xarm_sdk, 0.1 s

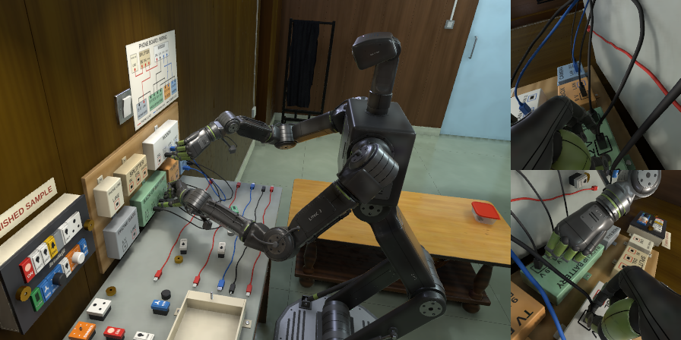R 668 -21 226, 92 -7 -37, -1 98 -20, 0, tips 16 40 123, 17 55 125, 7 45 63, -10 43 56, -22 42 51. L 685 63 83, 91 -5 -42, 4 100 -2, 18, tips 15 -24 125, 15 -70 126, 6 -44 74, -10 -40 66, -21 -39 59. Base. Camera 215 1097 794, 13 -88 -46, -98 -17 5
right.set_servo_cartesian([667.8, -20.7, 226.3, -151.9, 64.9, -153.7])
right.set_gripper_position(0)
right.move_thumb(15.8, 40.1, 123.4)
right.move_index(17.1, 54.9, 125.0)
right.move_middle(6.5, 44.7, 62.9)
right.move_ring(-10.1, 42.5, 55.8)
right.move_little(-21.9, 41.8, 51.0)
left.set_servo_cartesian([684.7, 63.3, 82.9, -176.8, 65.2, -179.6])
left.set_gripper_position(161)
left.move_thumb(15.1, -23.8, 124.8)
left.move_index(15.0, -70.5, 125.6)
left.move_middle(6.2, -43.6, 73.8)
left.move_ring(-9.5, -40.1, 65.8)
left.move_little(-21.0, -39.4, 59.2)
base.move(0.0, 0.0, 0.0)

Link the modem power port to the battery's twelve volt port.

right.set_servo_cartesian([671.2, -22.2, 225.4, -151.3, 65.1, -153.9])
right.move_thumb(15.7, 39.2, 122.8)
right.move_index(16.6, 55.0, 123.5)
right.move_middle(6.6, 44.7, 65.9)
right.move_ring(-10.1, 41.0, 59.8)
right.move_little(-21.4, 40.8, 52.9)
left.set_servo_cartesian([687.2, 62.4, 81.0, -177.0, 65.1, -179.7])
left.set_gripper_position(168)
left.move_thumb(15.1, -23.5, 124.8)
left.move_index(15.0, -70.3, 125.6)
left.move_middle(6.1, -44.0, 73.7)
left.move_ring(-9.6, -40.0, 65.7)
left.move_little(-20.7, -39.4, 59.2)
base.move(0.3, -0.1, 0.0)
